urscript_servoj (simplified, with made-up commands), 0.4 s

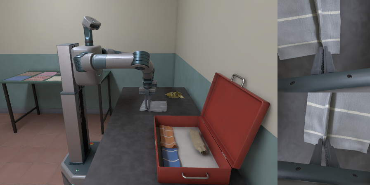R joints 98 23 -122 113 -95 60 4, 516 -85 30, 1 3 -100, 100 -9 0, 10. L joints 80 34 -97 112 -102 80 -15, 533 121 30, 0 -3 -100, -100 9 0, 3. Torso joints 679. Base. Camera 526 -1507 625, -5 95 -31, 100 5 -1
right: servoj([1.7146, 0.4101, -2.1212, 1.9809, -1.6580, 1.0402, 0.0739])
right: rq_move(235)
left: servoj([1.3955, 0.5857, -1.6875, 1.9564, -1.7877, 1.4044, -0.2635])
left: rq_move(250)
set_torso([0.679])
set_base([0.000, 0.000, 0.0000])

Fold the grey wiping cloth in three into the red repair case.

right: servoj([1.8081, 0.4374, -2.0631, 1.9723, -1.5217, 1.1031, -0.0259])
right: rq_move(242)
left: servoj([1.4963, 0.5830, -1.6463, 1.9537, -1.6694, 1.4595, -0.2654])
left: rq_move(255)
set_base([0.000, 0.000, -0.0001])
